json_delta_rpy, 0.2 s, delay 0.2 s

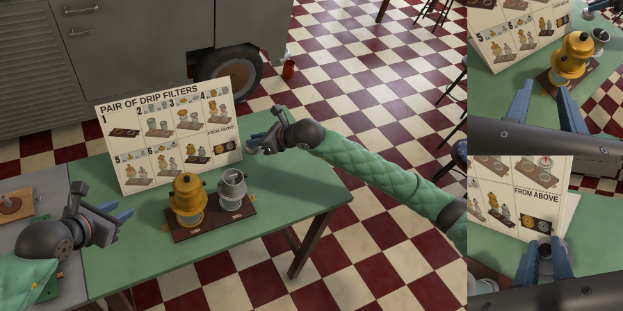R 850 56 141, 57 52 -64, 68 -73 0, 16. L 611 450 249, 60 -51 -62, -65 -76 -1, 33. Base. Camera 179 324 945, 60 -19 -78, -23 -97 5

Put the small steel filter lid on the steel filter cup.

{"right": {"position": {"x": -34.8, "y": 19.7, "z": 23.0}, "rotation": {"roll": -0.8, "pitch": 0.3, "yaw": 1.5}, "grip": 0.09}}
